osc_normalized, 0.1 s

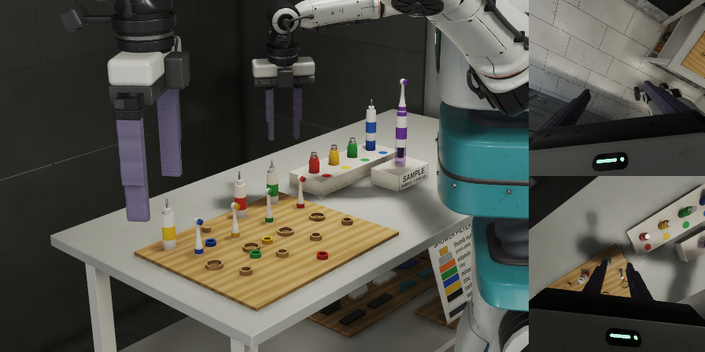R 456 -473 164, 2 -8 -100, -96 -27 0, 44. L 470 422 392, 0 0 -100, 0 -100 0, 128. Base. Camera 178 1340 769, 16 -92 -36, -99 -17 -2

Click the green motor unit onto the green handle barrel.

[0.041, 0.050, -0.042, 0.004, 0.002, 0.005, 0.31, 0.000, 0.000, 0.000, 0.000, 0.000, 0.000, -1.00, 0.000, 0.000, 0.000]
